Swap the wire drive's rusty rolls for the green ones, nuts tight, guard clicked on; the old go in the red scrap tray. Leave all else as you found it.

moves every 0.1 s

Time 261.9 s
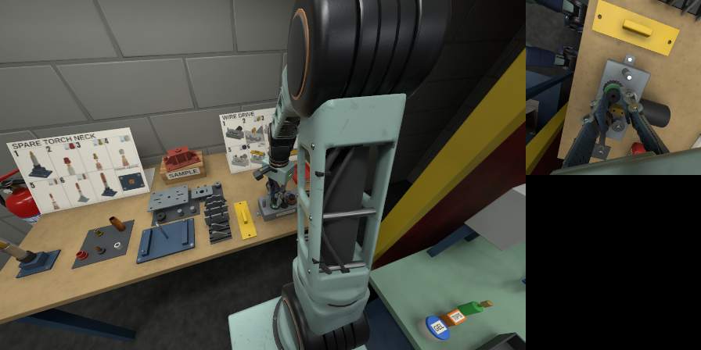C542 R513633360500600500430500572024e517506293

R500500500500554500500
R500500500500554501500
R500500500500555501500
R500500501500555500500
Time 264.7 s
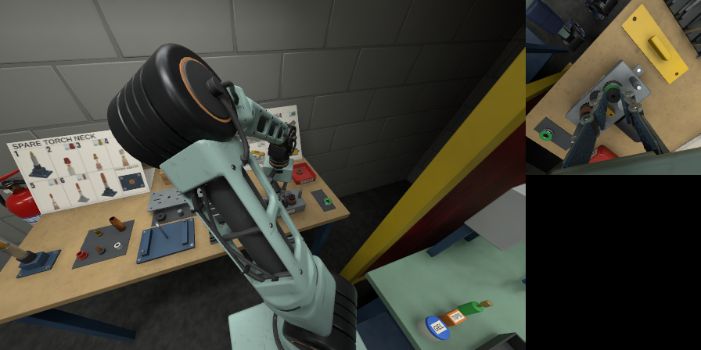C542 R513633360500600500404500527024e478518293

R500501500500520499500
R499501500500506500500
hold
hold
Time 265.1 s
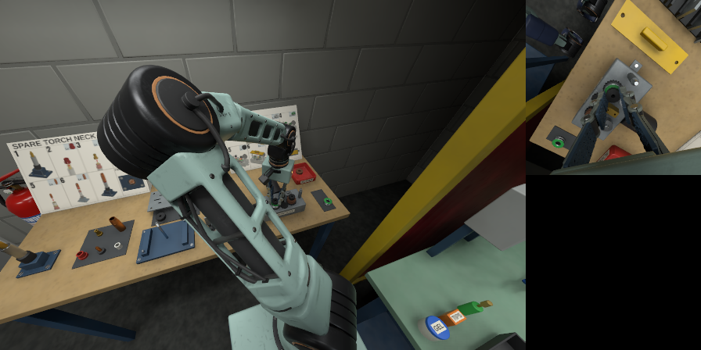C542 R513633360500600500407500536024e472522293

R499501500500501500510
hold
hold
hold
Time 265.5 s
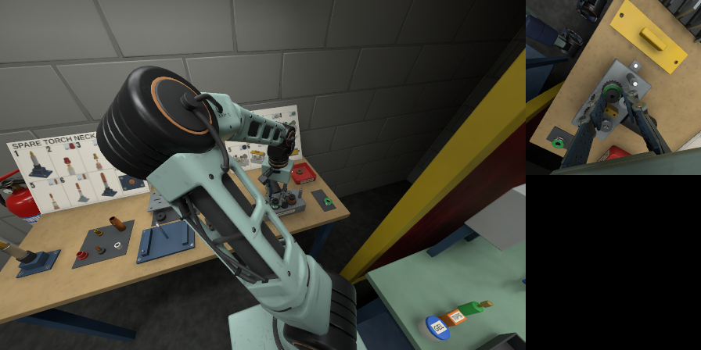C542 R513633360500600500407500537034e472523293

R502495500e496503500
R503485500e492506497
R509480502499501500500e495504500
R521479507499503500500e505500509
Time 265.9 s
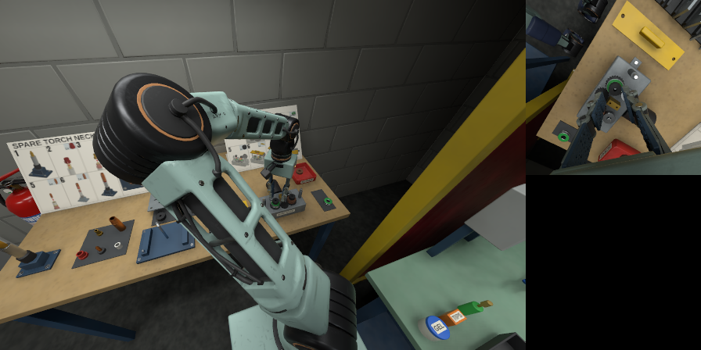C542 R516626361500600500408500538034e470524292

R532486511500504500500e512499518
R537496511500504500500
R530507509500503500500
R518516506500502500500
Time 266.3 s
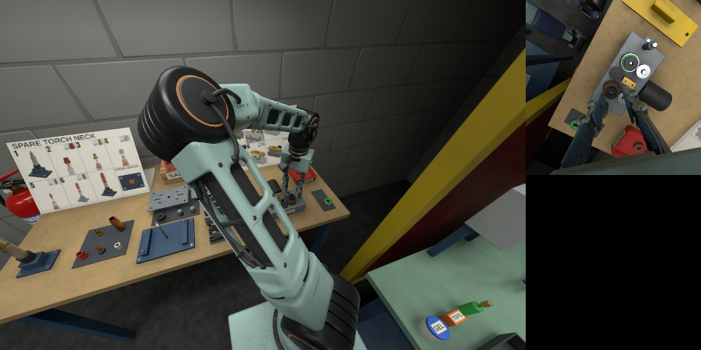C542 R529625365500600500410500543034e476524302

R507519502
R502518501
R500512500
R500505500
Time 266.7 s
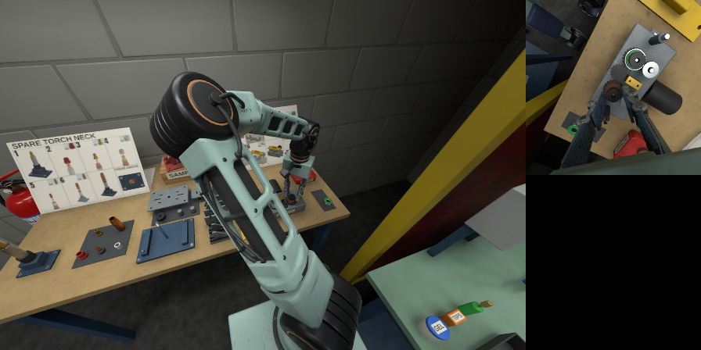C542 R531633365500600500410500544034e476527306

hold
R500500500
hold
R500500500500500500466
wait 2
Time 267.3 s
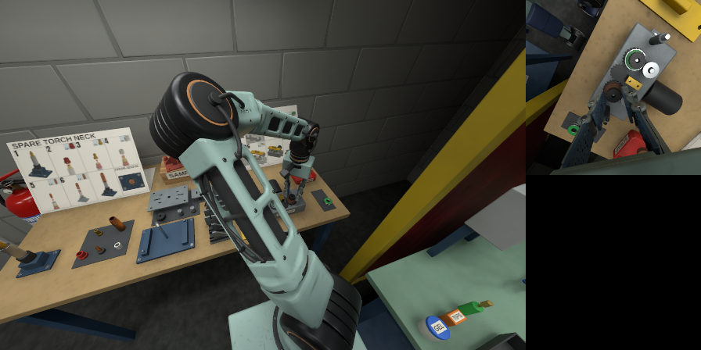C542 R531633365500600500410500544027e476527306

hold
hold
hold
R500500500500488500500
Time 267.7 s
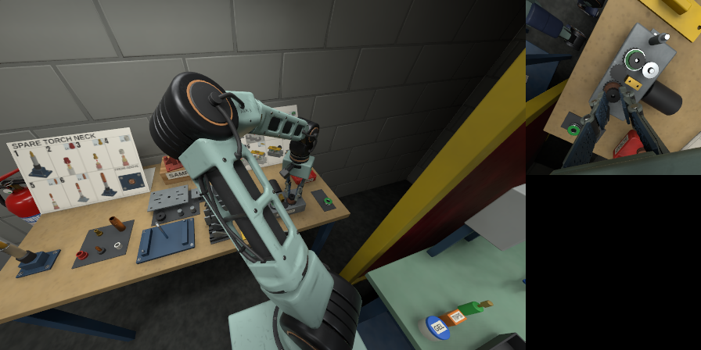C542 R531633365500600500410500544024e476527306

R500500500500467500500
R500500500500452500500
R501500500500448500500
R501500500501447500500
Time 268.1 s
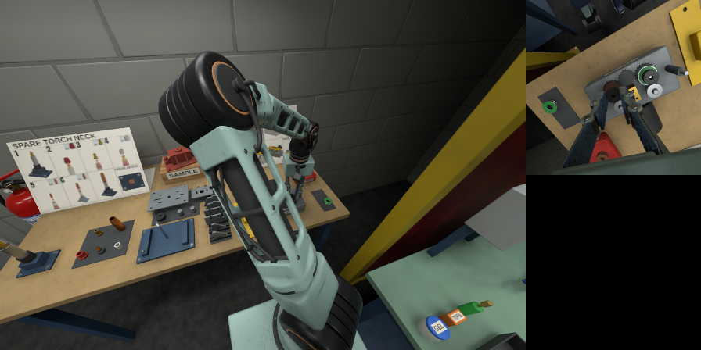C542 R530633366500600499402500482024e484520304

R501500500501448500500
R501500500501448500500
R502500500500448500500
R502500500501448499500
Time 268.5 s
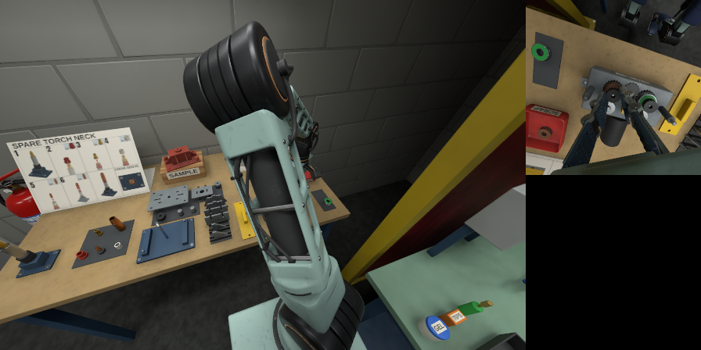C542 R530633365500600500435500424024e495514302

R502499500501447500500
R502499500501447500500
R502499500501447500500
R502499500501448500500
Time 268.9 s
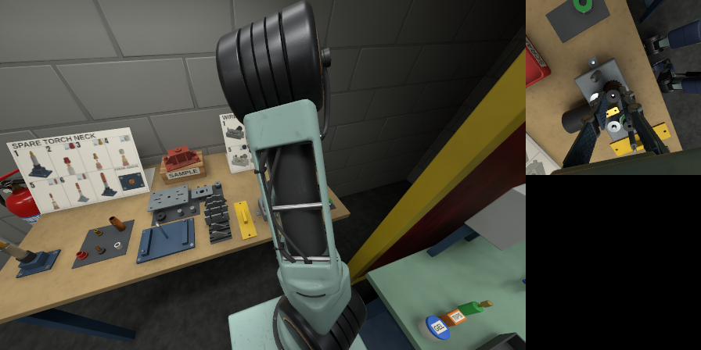C542 R530633365500600500510500400024e503511300

R503499501501447500500e512496498
R502499501501448500500
R502499501501447499500
R502499501501448500500
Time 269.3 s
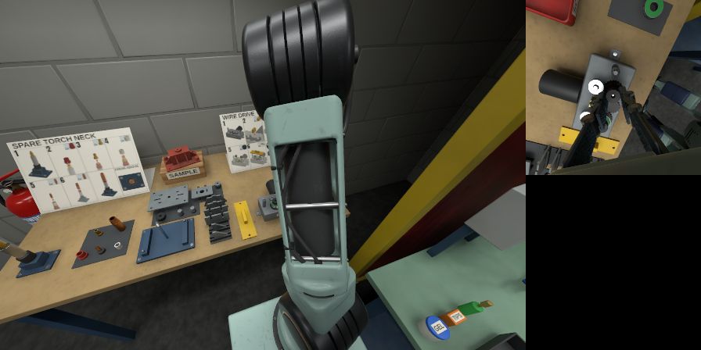C542 R530633365500600499584500446024e508509299

R502499501501448500500
R502499501501448500500
R502499501501448500500
R501499501501447500500
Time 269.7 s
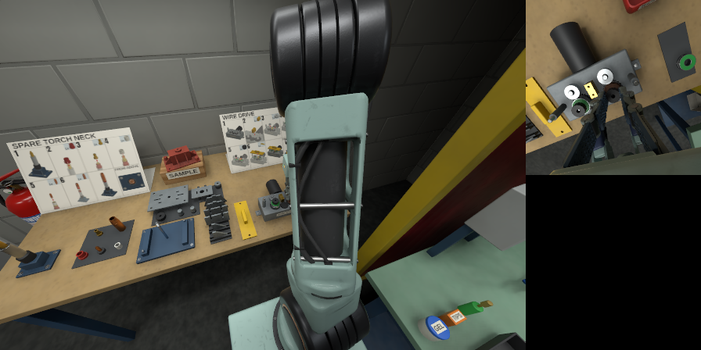C542 R530633365500600500599500513024e514508298

R501499501501448500500
R501499501501448500500
R501499501501448499500
R501499501501447499500
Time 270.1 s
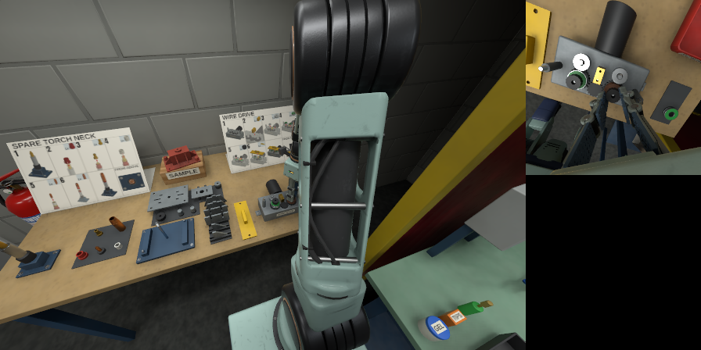C542 R531633365500600500552500585024e518508298

R500499500501448500500
R500499500501447500500
R500499500501447500500
R500499500501447500500
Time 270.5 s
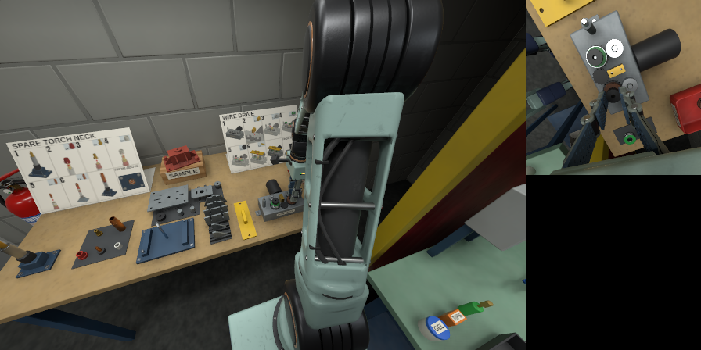C542 R531633365500600499475500597024e521508298

R500499499501448500500
R500499499501447500500e503499497
R501499499501447500500
R501499498500460500500
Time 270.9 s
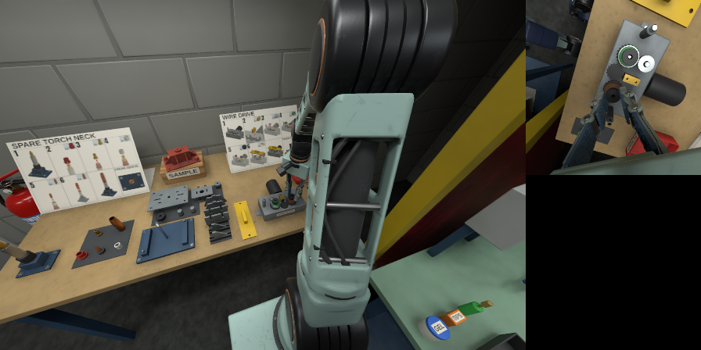C542 R531633365500600500414500550024e523507297

R501499498500481500500
R501499498500495500500
hold
hold
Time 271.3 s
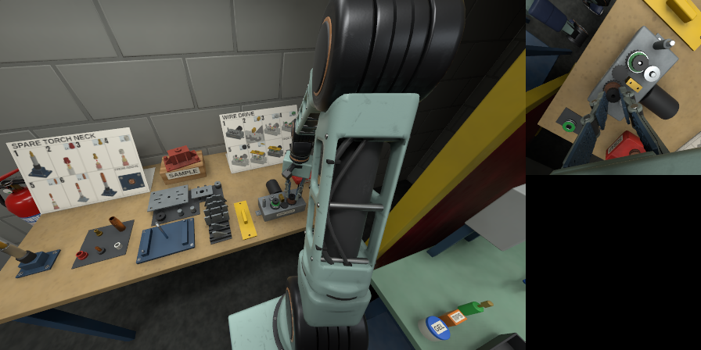C542 R530633365500600500406500534024e524507297

R501499498500501500510
R501499498500501500509
hold
hold
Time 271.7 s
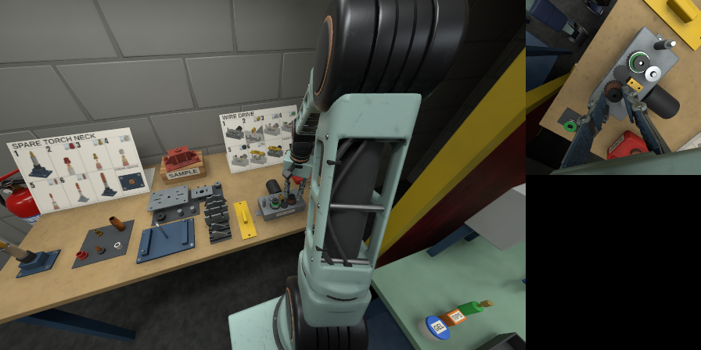C542 R531632365500600500406500535033e524507297

R500500500500512500500
R500500500500533500500
R500500500500548500500
R500501500500552500500
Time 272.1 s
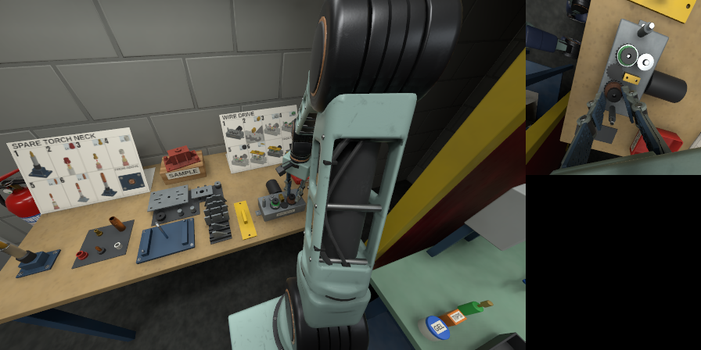C542 R531632365500600500429500570033e522507297

R500500500500553501500
R500500500500553501500
R500500500499553500500
R499500500499553500500
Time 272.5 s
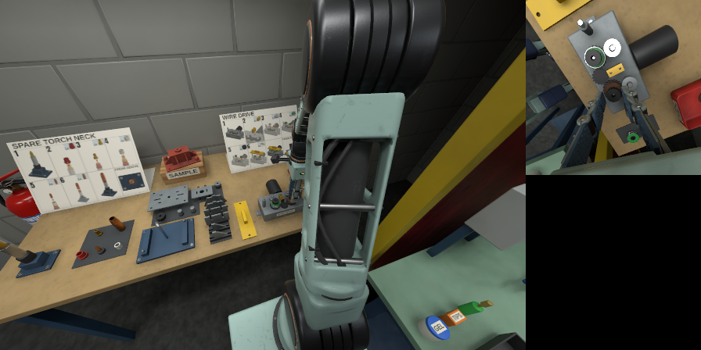C542 R531632365500600500500500600033e520507297

R500500500500553500500
R500500500500552500500e490501501
R500500500500553501500
R499500500500552500500
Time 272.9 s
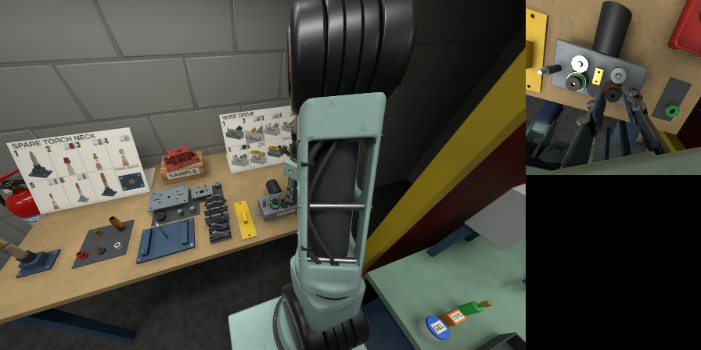C542 R531632365500600500572500570033e516508297

R500500500500553500500
R500500500500553500500
R501500500500552501500
R500500500500552501500
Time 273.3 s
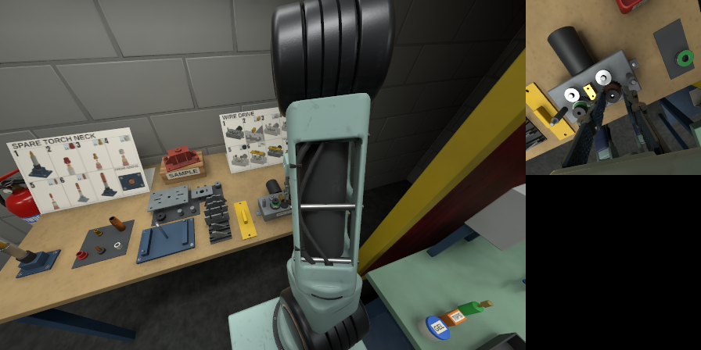C542 R531632365500600500600500497033e513508298

R500500500499552500500e486503502
R499500500499553500500
R499500500500554500500
R501500500500553500500
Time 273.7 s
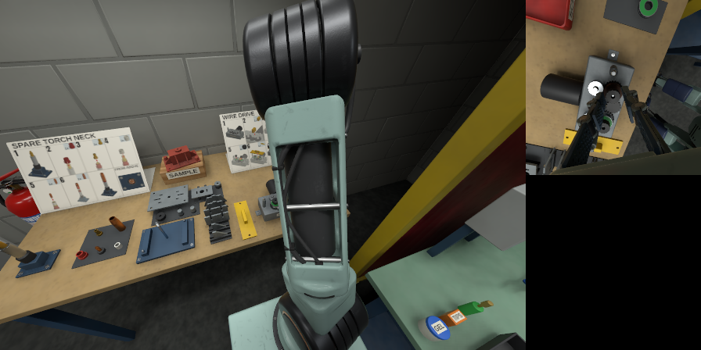C542 R530632365500600500567500426033e508509298

R501501500500552500500
R500501500500552500500e483504503
R499500500500552500500
R499500500500552500500
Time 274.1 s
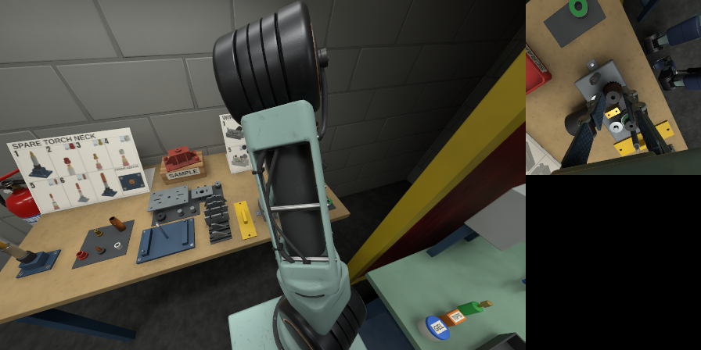C542 R531633365500600500494500400033e501512300

R500500500500553500500
R500500500500553501500
R500500500500552500500e477511505
R500500500500552500500
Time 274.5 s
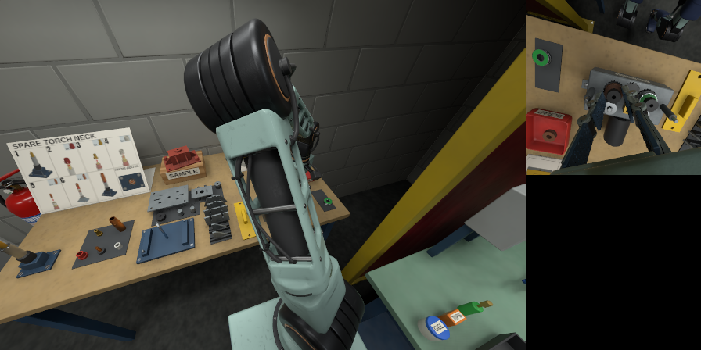C542 R531633365500600500424500435033e492515302

R499501500500552500500
R500501500500553500500
R501500500500553500500
R500500500500552500500
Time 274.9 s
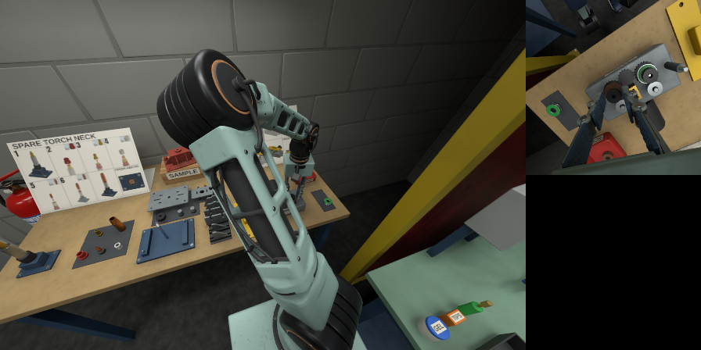C542 R531633365500600500400500509033e482521304

R500500500500541501500
R500501500500519500500
hold
R500500500499500500500
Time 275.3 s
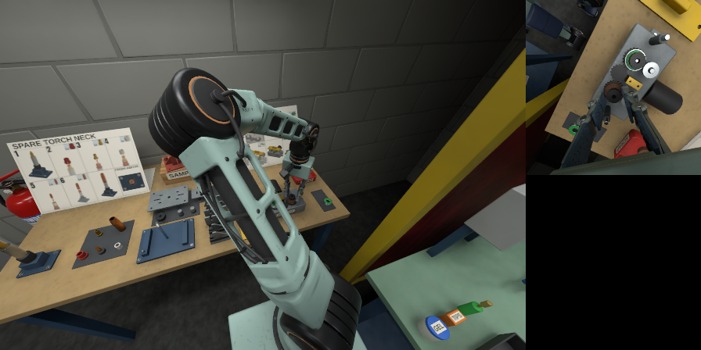C542 R531633365500600500410500544033e477525305

hold
hold
R500500500501500500467
Re498502499
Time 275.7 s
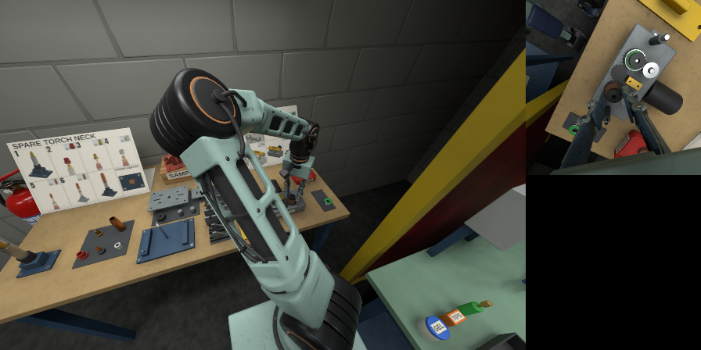C542 R531633365500600500410500545032e477525305

hold
hold
hold
hold
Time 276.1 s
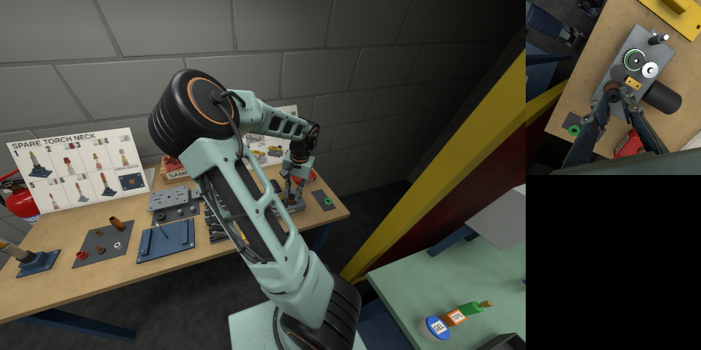C542 R531632365500600501410500545024e477526305

R501500499499488500500
R501500499499467500500
R501500499500452499500
R501500499500447499500
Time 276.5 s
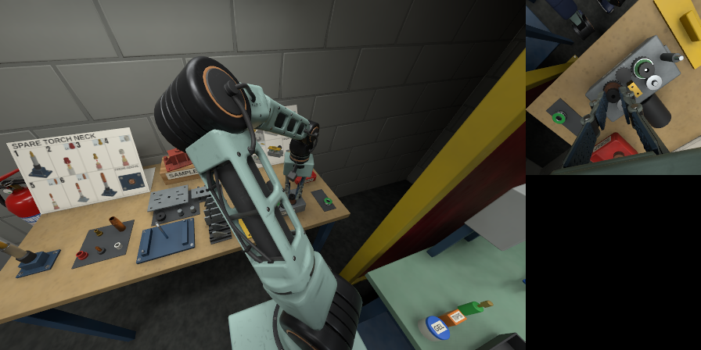C542 R530632365500600500400500504024e482521304

R501499499500447500500
R501499499500446500500
R501499499500446500500
R501499499500446500500
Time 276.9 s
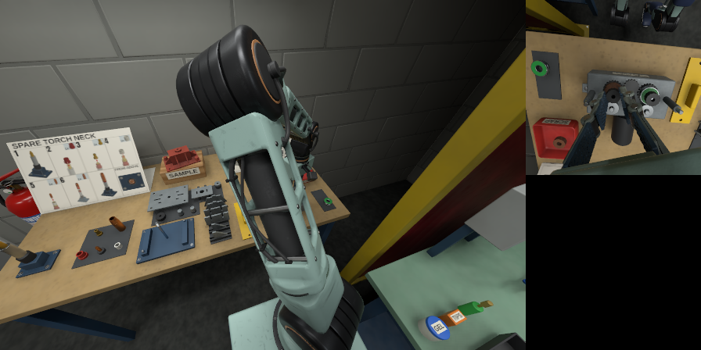C542 R530632365500600500421500439024e493515301

R501499499500446500500
R501499499500446500500
R502499499500446500500
R502499499501447500500
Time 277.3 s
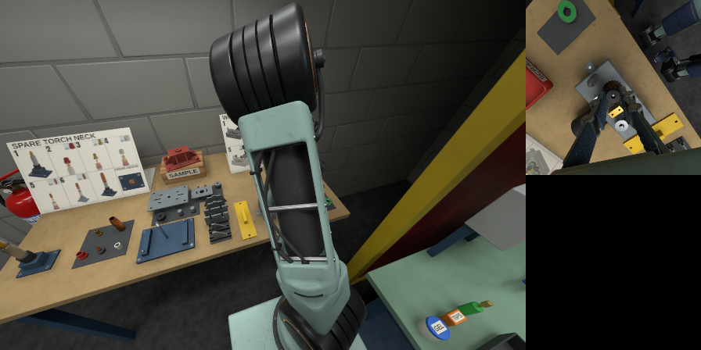C542 R530632365500600500499500400024e502511300

R502499499501447500500
R502499500500446499500
R501499500500447499500
R502499500501446500500e510497498
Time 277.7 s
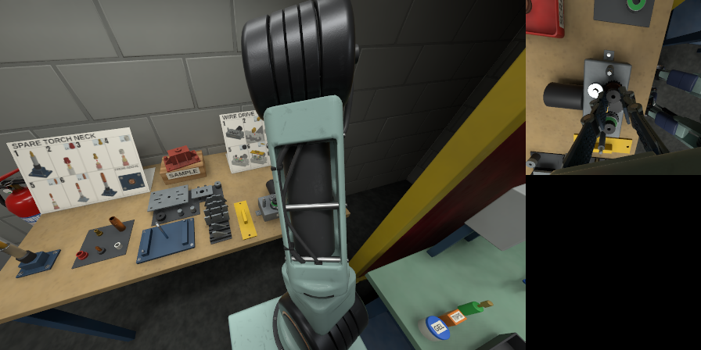C542 R530632365500600500571500429024e509509299

R502499500500447500500
R501499500500446499500
R501499500501447499500
R501499500501448500500
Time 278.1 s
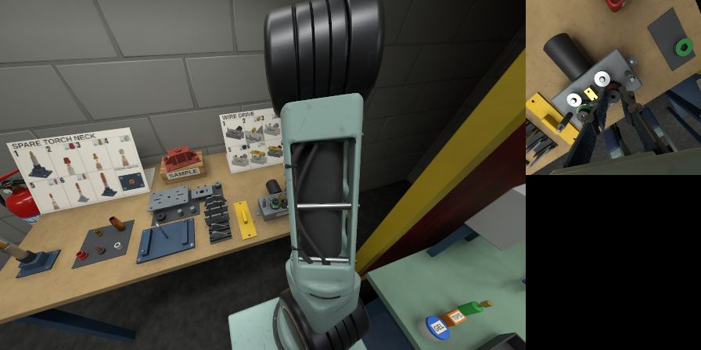C542 R530633365500600500600500502024e513508298

R501499500500448500500
R501499500500447499500
R501499500500447499500
R501499500500448499500
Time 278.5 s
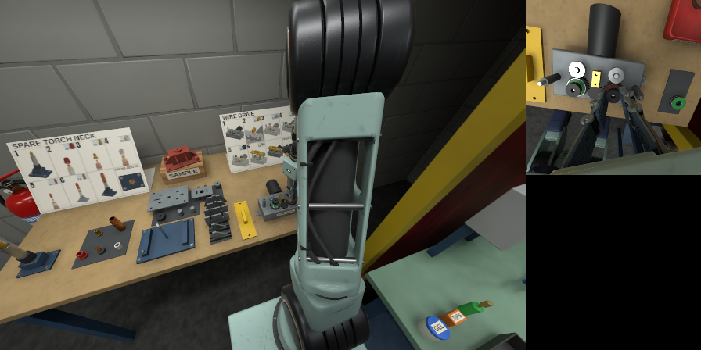C542 R530633365500600500568500573024e517508298

R501499500500447499500
R501499500501447499500
R501498499501447500500
R501498499501447500500
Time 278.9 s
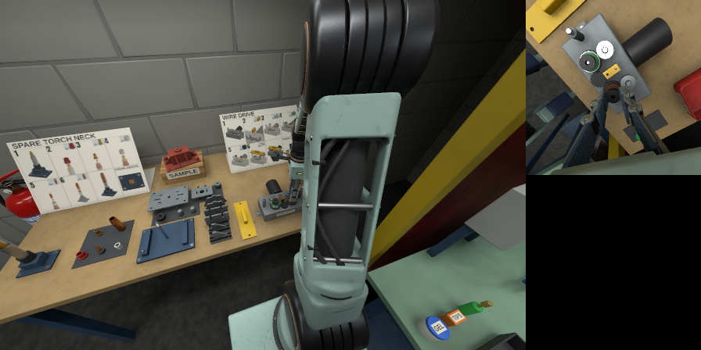C542 R530632365499600500495500600024e520507297

R501498499501447499500
R501498499501447499500
R501498499501447500500
R501498499500448500500
